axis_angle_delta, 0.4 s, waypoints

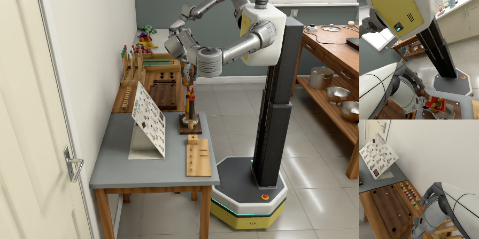R 495 -421 372, 0 0 -100, 91 42 0, 20, tips 16 26 122, 17 76 123, 7 47 80, -11 43 71. L 420 128 333, -1 0 -100, 76 65 -1, 18, tips 16 -32 134, 27 -67 135, 6 -67 134, -11 -46 60. Base. Camera 521 1701 1007, -2 -86 -51, -100 3 0

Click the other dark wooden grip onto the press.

right position: 0.1 0.0 0.0; rotation: 0.18 0.97 0.14 0.1; gripper: 2.0; thumb: 0.0 0.0 0.0; index: 0.0 0.1 0.0; middle: 0.0 0.0 0.0; ring: 0.0 0.0 0.0
left position: 0.0 0.0 0.4; rotation: 0.09 0.90 -0.43 0.2; gripper: 0.3; thumb: 0.2 -2.4 -0.8; index: -0.3 1.4 -0.5; middle: 0.0 1.1 -0.4; ring: 0.0 0.1 0.1
base: 0.0 0.0 0.0
